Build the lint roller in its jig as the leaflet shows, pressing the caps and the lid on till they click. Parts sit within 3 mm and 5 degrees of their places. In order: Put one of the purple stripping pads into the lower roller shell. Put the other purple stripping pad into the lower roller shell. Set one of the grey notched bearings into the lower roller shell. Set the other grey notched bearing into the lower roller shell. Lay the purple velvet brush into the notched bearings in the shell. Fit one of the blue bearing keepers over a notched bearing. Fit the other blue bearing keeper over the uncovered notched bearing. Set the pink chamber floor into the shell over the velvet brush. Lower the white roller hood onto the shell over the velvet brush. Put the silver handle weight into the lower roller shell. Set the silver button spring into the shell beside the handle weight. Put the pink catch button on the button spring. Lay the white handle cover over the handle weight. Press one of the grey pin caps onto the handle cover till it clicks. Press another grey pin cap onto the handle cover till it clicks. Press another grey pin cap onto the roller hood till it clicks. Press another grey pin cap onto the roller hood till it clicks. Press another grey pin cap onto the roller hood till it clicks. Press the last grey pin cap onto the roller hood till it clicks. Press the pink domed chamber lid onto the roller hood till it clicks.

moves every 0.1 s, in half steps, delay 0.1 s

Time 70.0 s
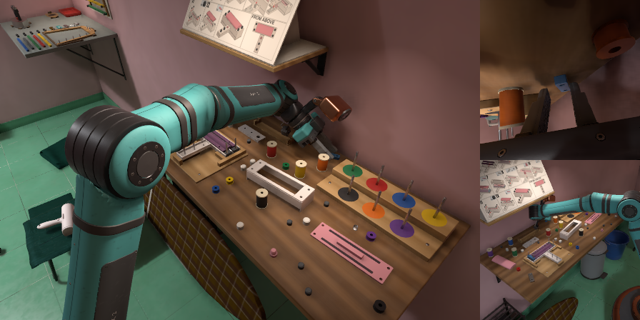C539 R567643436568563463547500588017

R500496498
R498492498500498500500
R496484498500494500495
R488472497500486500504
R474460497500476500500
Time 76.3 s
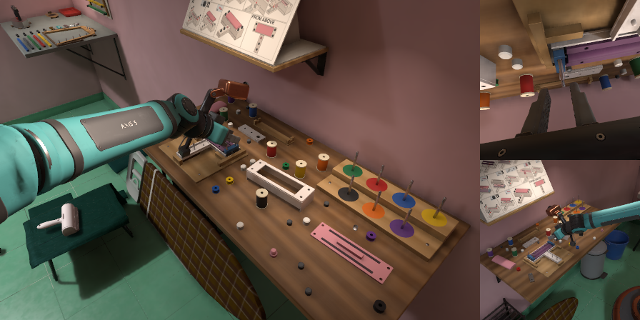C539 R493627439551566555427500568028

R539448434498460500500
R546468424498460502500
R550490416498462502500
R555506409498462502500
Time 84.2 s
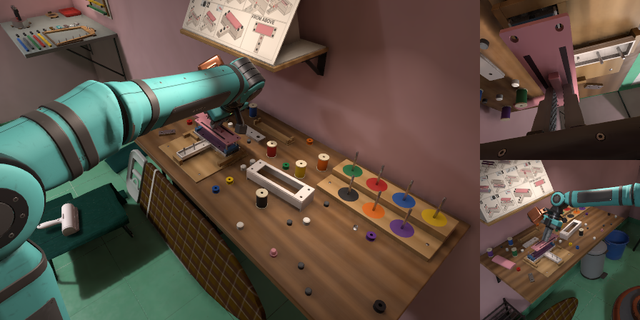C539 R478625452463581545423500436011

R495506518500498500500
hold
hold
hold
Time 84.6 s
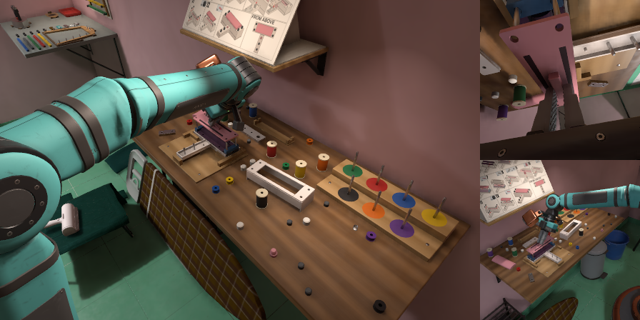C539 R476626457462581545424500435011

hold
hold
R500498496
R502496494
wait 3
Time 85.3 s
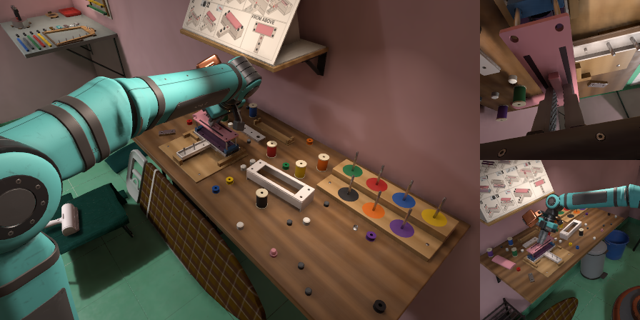C539 R477626457462581545424500435011

hold
R500500498
R498504498
R498508498
R498512498
R498512498
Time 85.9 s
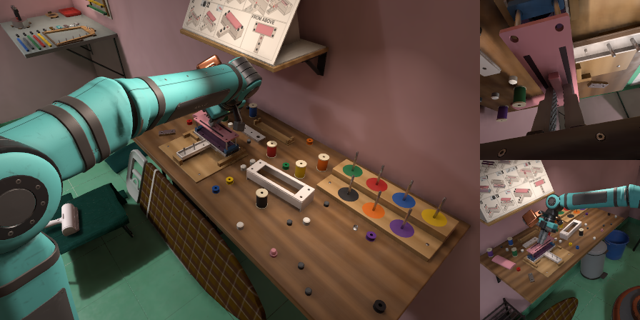C539 R477627457462581545424500435011

R500512498
R500512498
R500512498
R500514498
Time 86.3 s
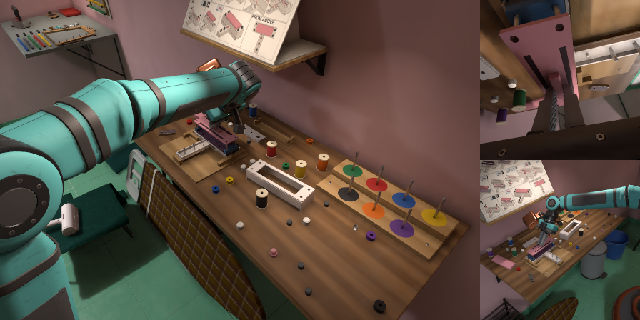C539 R477629457462581545424500435011

R498514498
R498514498
R498514498
R498512498
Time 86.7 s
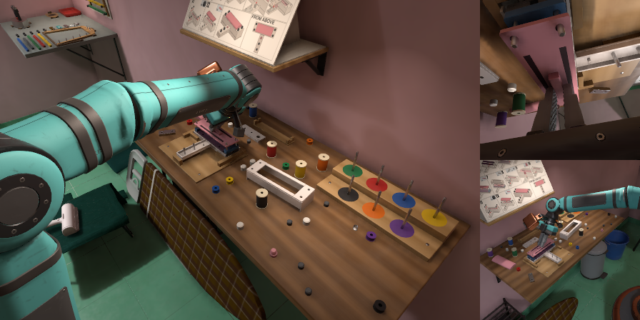C539 R476631457462581545424500435011

R498512496
R498510496
R498508496
R500504498
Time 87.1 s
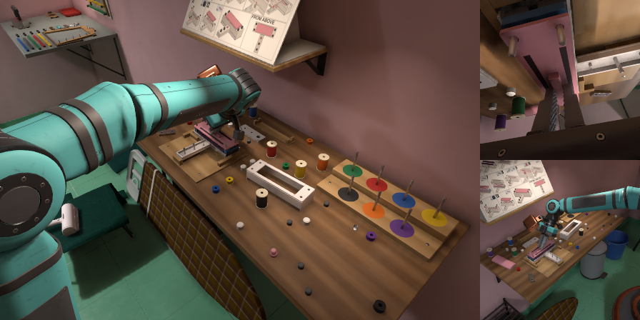C539 R476634457462581545424500435011

R500502498
hold
hold
R500498498500500500510
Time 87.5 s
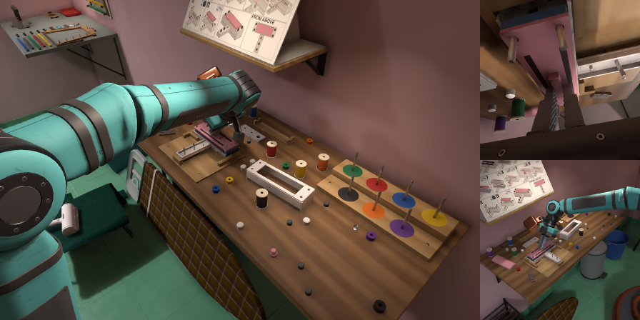C539 R476635457462581545424500435011

R500498498500500500506
hold
hold
R500494498
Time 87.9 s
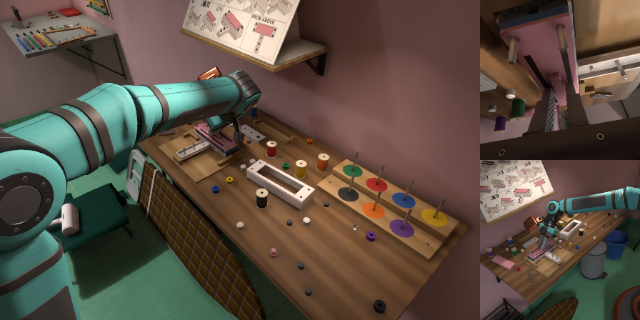C539 R476635457462581545424500435017

R500482496
R502470492
R509460478
R520458459498498498540
R539462432498498498540
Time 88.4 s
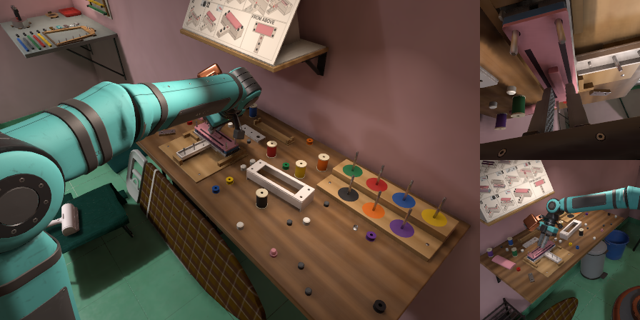C539 R477632456462581545424500435017

R559466407496496496540
R578474388496494496523
R590482380494494496500
R598490381496492496500
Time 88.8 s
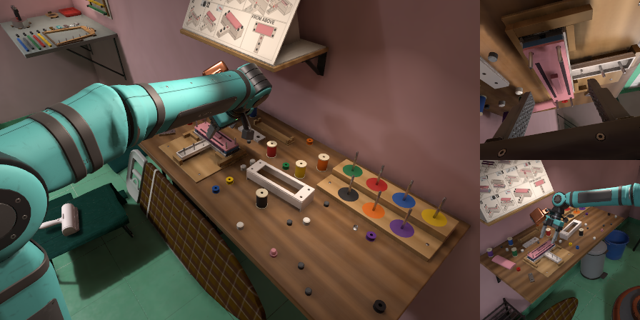C539 R484627445462582543425500434074

R604496381494492496500
R606502383
R608504383494494496500
R610506385494494496500
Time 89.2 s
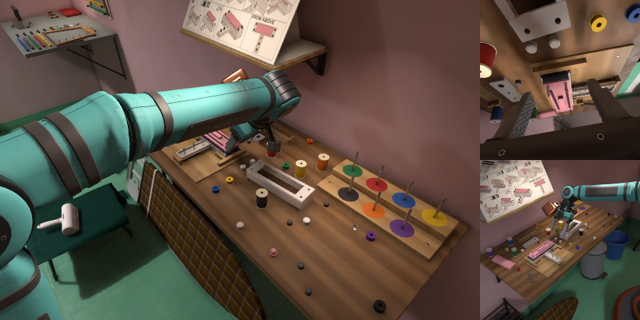C539 R499626428462584540428500431074

R610506389494492496500
R609506393496492496500
R603506403496492496500
R584510422496494496500
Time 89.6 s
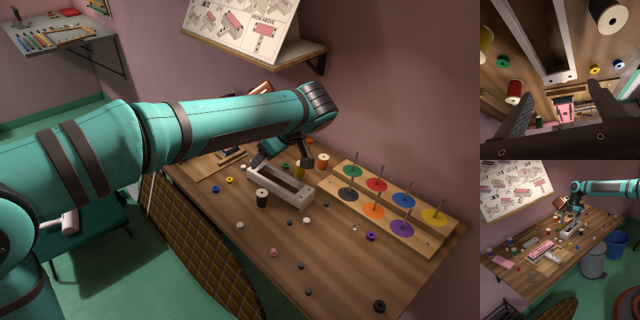C539 R515627411463585537430500429074

R561516445496496496500
R534514468
R515508485498498498500
R504502492
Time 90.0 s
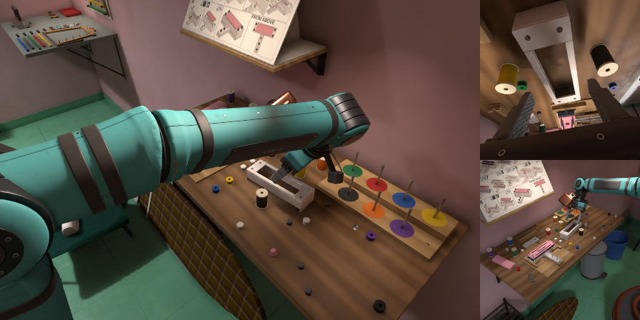C539 R526629401463586535432500427074

hold
hold
hold
hold
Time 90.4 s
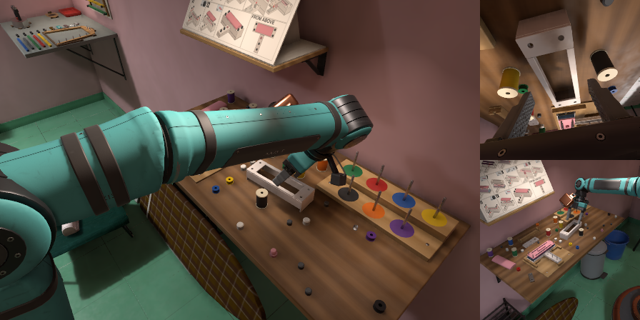C539 R527630400463586534432500426074

hold
R498498500
R498498502
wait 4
R488524509
R477546517
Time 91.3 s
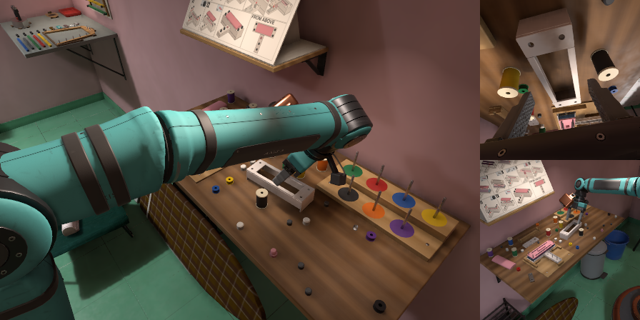C539 R527630401463586534432500426074

R471562523
R471558523
R479540517
R486524509
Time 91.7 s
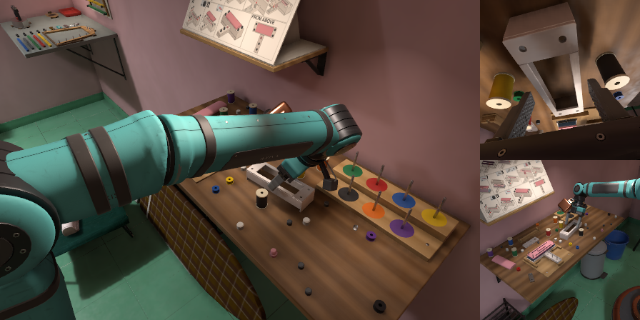C539 R524637403463586534432500426074

hold
hold
hold
R498498500498500500460
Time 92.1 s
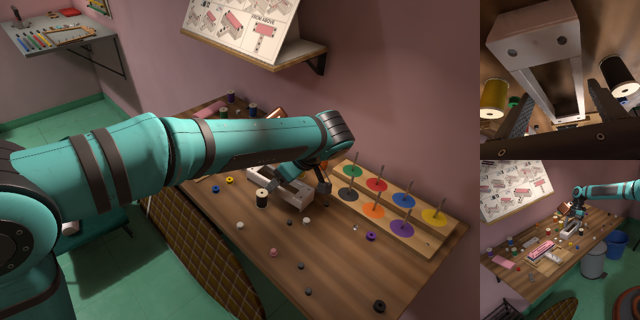C539 R522640405463586534432500426074

R498498500498500500460
R498498500500500500460
R498498498500500500490
R498496498500500500490
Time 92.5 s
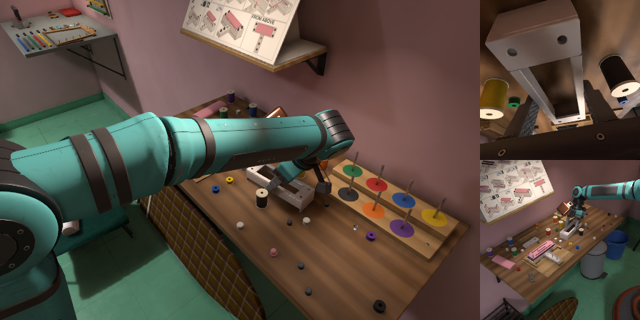C539 R522640405463587534432500426057

R496480500500500500490
R494458504
R481430513500502498500
R467410522500504498500
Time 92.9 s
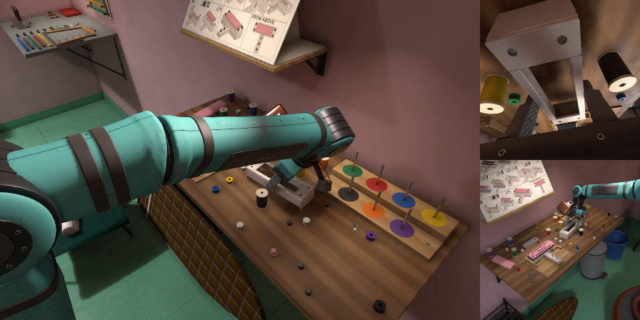C539 R522638405463587534432500426057

R446416537500504500500
R428430548502506500500
R409446562502506502500
R394454573502508502500
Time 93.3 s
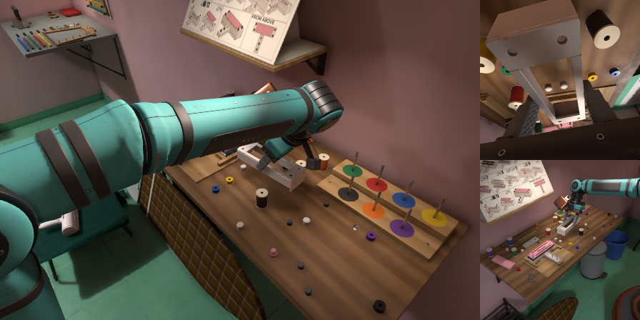C539 R514626410464587534431500428057

R386454580502508502500
R382456586502508502500
R383460590504508502500
R383464592506508504500
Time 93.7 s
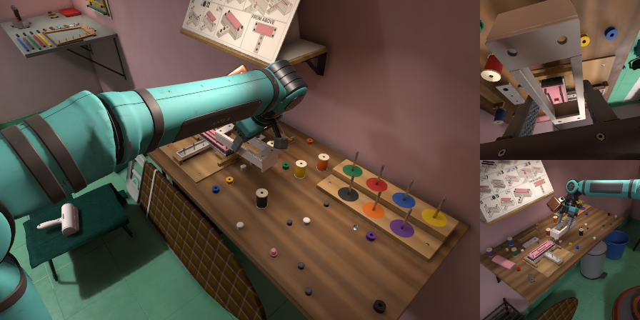C539 R498620422465587536428500431057

R385470594506510504500
R391474591506510504500
R404478579506508504500
R421482568
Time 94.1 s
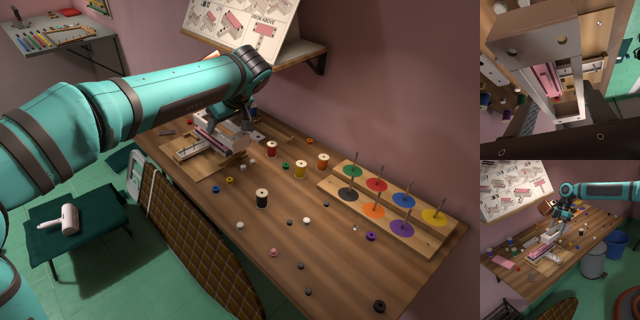C539 R481615437466585539424500435057

R451506566504504502500
R480532571
R504558576498502498500
R518572573496500498500
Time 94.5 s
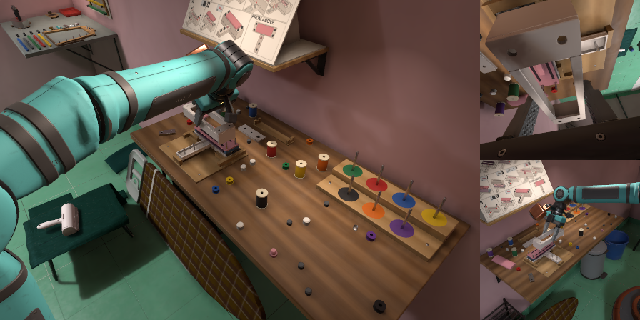C539 R474617447466584541423500436057

R517566557494498496500
R514554539494496494500
R509532518
R504516506
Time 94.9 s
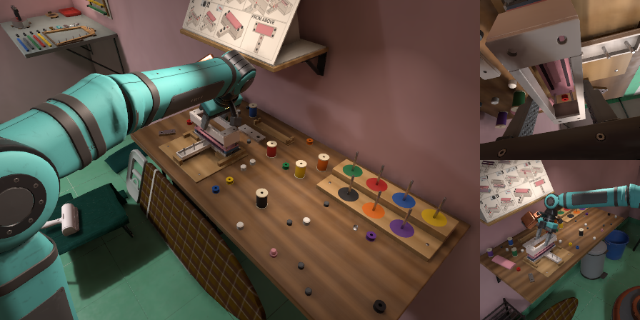C539 R476627456467586538424500435057

hold
hold
hold
hold
hold
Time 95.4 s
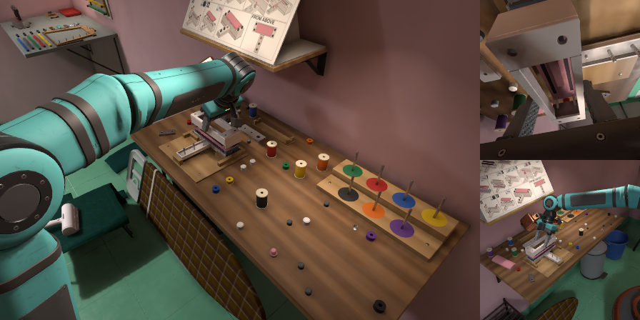C539 R476628457468587538424500435057

hold
hold
R502496496
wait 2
R500498496
R500502496502502502500
R500506496
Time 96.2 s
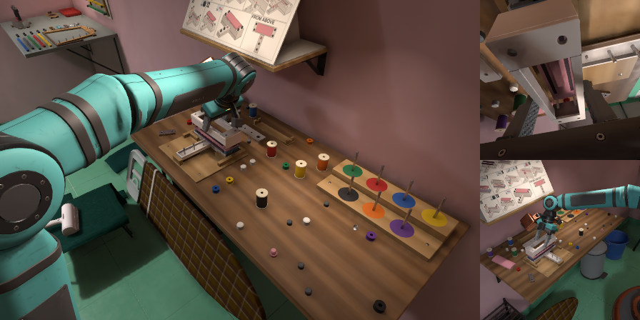C539 R477628457468587538424500435057

R500510496
R500510496
R500510498
R500510498
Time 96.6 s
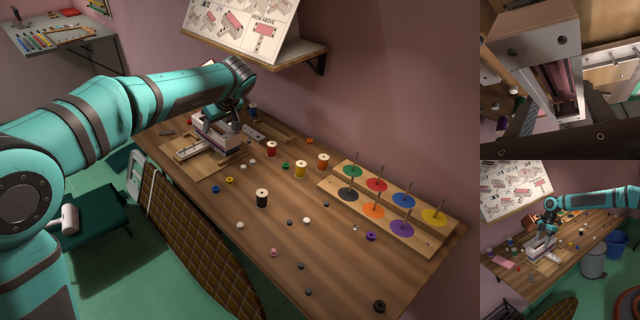C539 R477630456467586539424500436057

R500512498
R500512496
R500516496
R500518498
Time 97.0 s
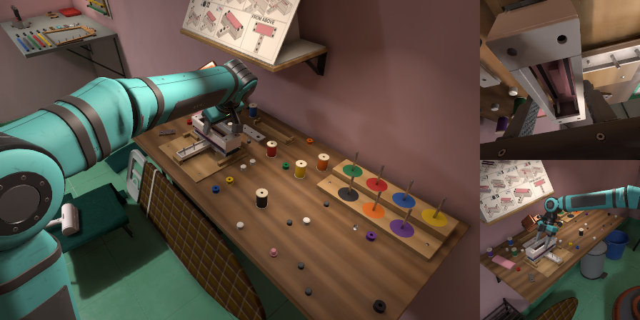C539 R477632456466585540424500436057

R500518498
R498516500
R498514502
R498512502
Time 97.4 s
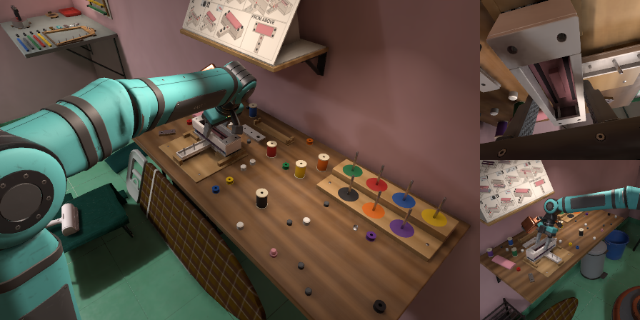C539 R477634456468587538424500436057

R498512502
R496512500
R500494496498500500500
R502486494498500498500
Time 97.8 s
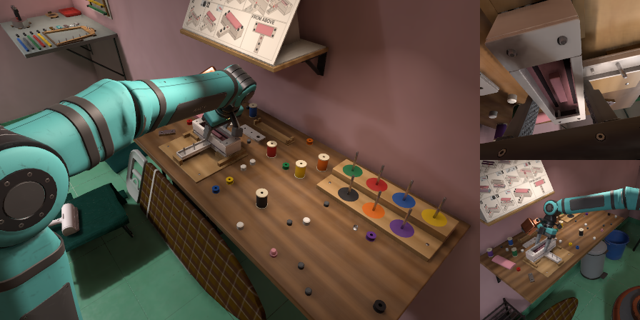C539 R477636457467586538424500435057

hold
hold
hold
hold
R498498494
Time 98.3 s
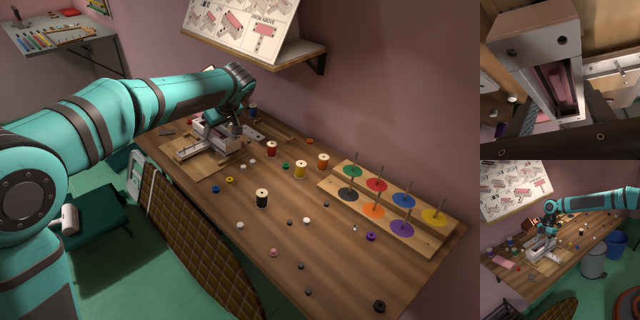C539 R477634457468587538424500435057

R496500492
R498500492
R502498494
R506496498
R508496500
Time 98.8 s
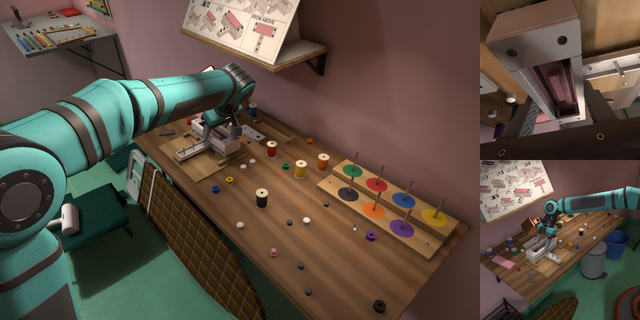C539 R476635456467587538424500435057

R504496504
R500496506500500498500
R496496504
R492498500
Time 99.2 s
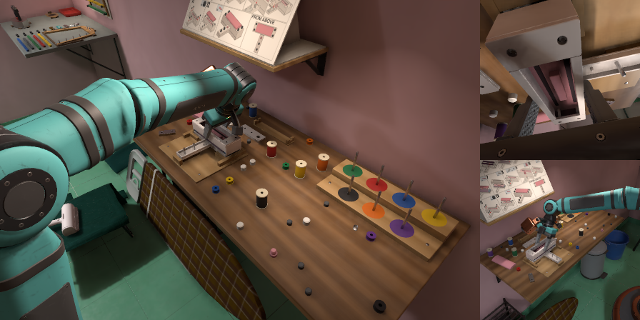C539 R477635457468587538424500435057

R492498496
R492498494
R498496494
R502496494
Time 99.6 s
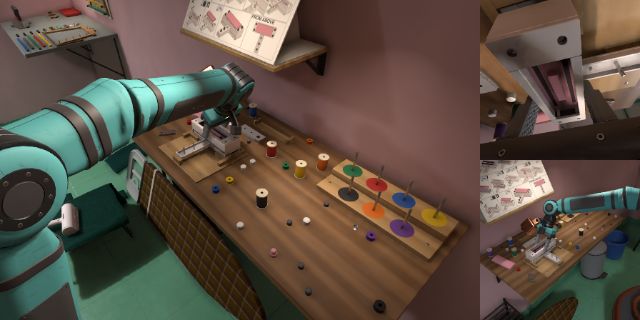C539 R476635457468587538424500436057

R504498496
R504500496
hold
hold
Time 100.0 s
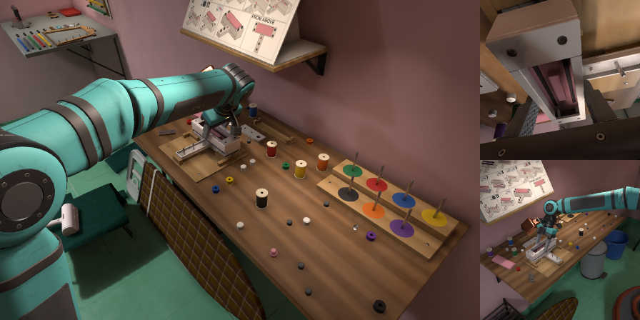C539 R476635457468587538424500435057

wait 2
R500498498
R500502496
R502504496
R500508496
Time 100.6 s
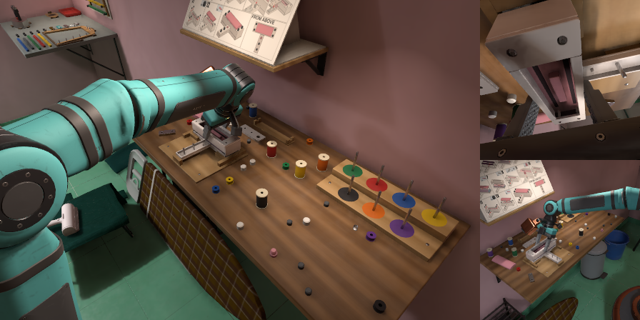C539 R476635457468587538424500435057

hold
R500506498
R500504498
hold
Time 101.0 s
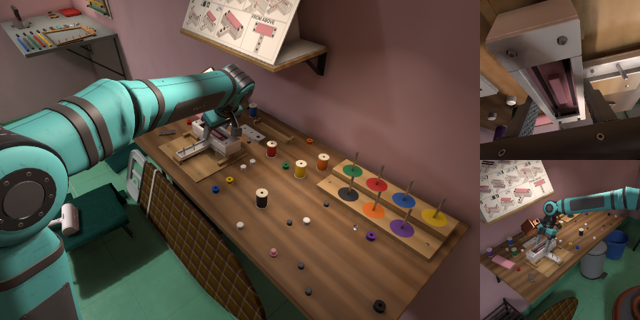C539 R476636457469587537424500435057

R500496498500500500500
R500496498502500500500
hold
R500496496
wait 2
R500498494502500502500
R498500492
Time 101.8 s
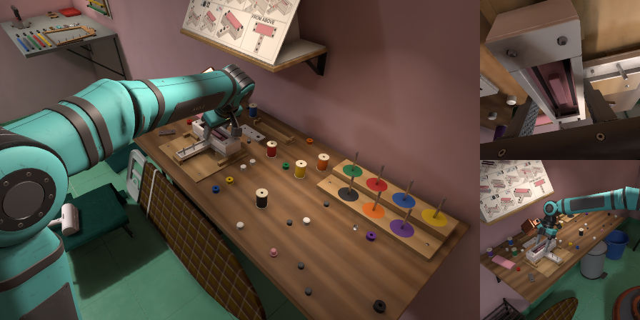C539 R476636457468587538424500435057

R500500494502500504500
R502502496
R506502498502502502500
R506502500
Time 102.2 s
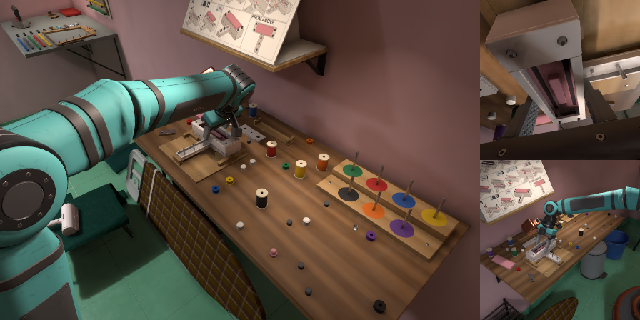C539 R476636457468587538424500435057

R504502504
R500502506
R496502504
R494502502
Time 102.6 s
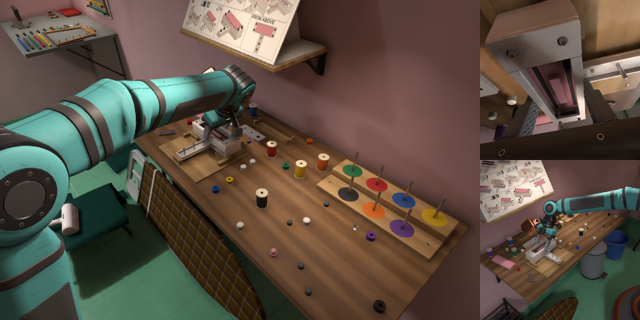C539 R477636457468587538424500435057

R492500500
R492500498
R498498496
R502496494
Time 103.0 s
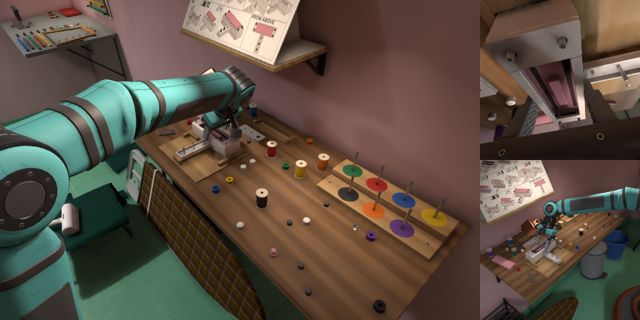C539 R476637457468586539423500436057

R504498496
R504500496
hold
hold
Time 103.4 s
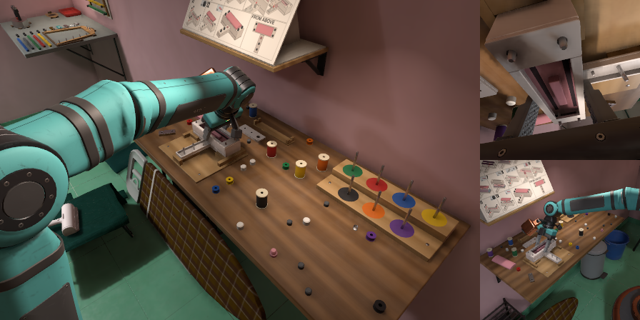C539 R476637457467586539423500436057

hold
R500498498500500500510
R500498498500500500505
hold
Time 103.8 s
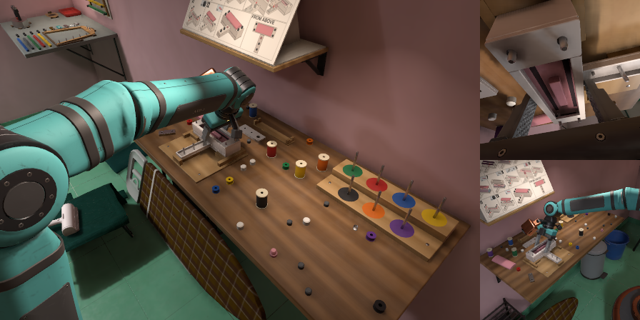C539 R476637457467586539423500436067

hold
R498494498
R498476498
R498458498
R498450498498502498500
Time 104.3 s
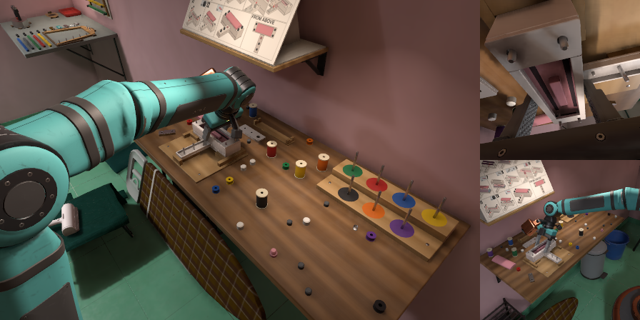C539 R476637457467586539423500436062

R492450500496506496510
R474460507490512492500
R451466516487518489500
R423472528481524485500
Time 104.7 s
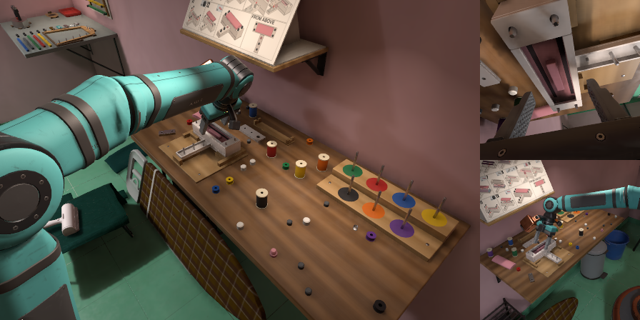C539 R475630457470588538422500438072

R402478537475530483500
R386486544471534481500
R379494548467536482500
R380512546467536482500
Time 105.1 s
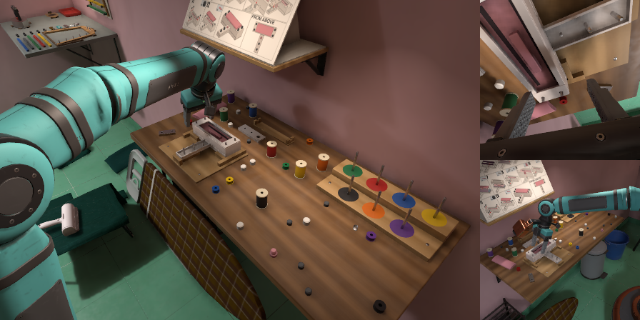C539 R463627462482594530414500449072

R386528542467536484500
R390544537467534486500
R396552531469534488500
R417552524472530491500
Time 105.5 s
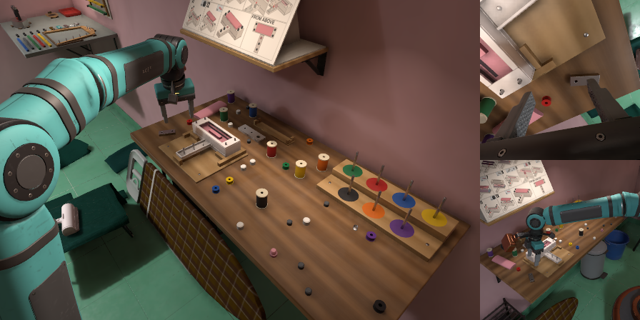C539 R445630469494599515406500466072

R441546515478524493500
R468532506486516497500
R486516501492508500500
hold
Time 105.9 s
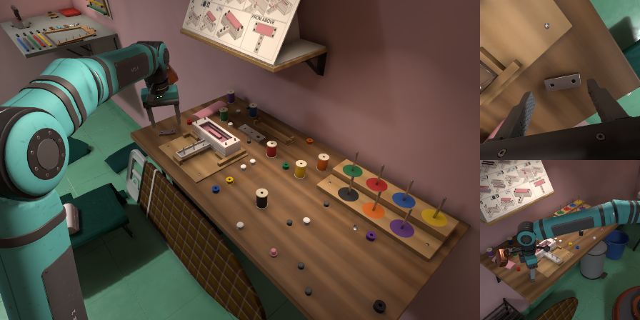C539 R434638473500600502402501479072

hold
hold
R500514498
R500528498498502500500
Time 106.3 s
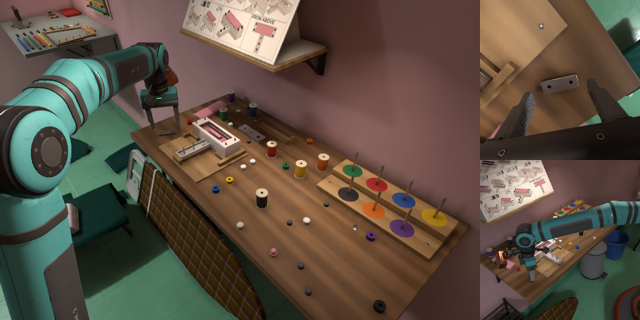C539 R434639473500600501402500481072

R500536498
R500534498
R500524498
hold
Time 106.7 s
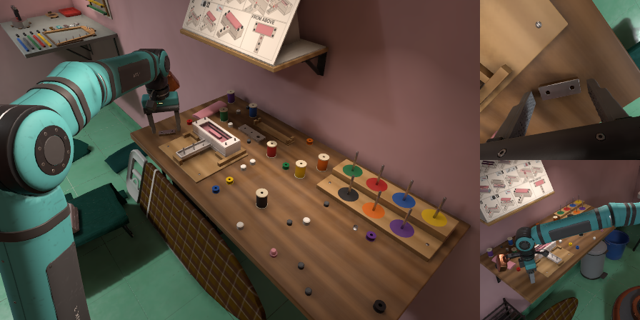C539 R434644473500600500402500482072

R500504498
R500500498
R500498498500500500478
hold
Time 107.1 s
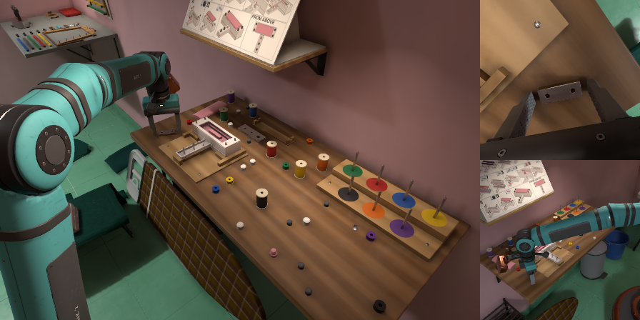C539 R434645473500600500402500482069

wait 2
R500494496
R502482494502496500492
R507466488502492500500
R522446469502484500500
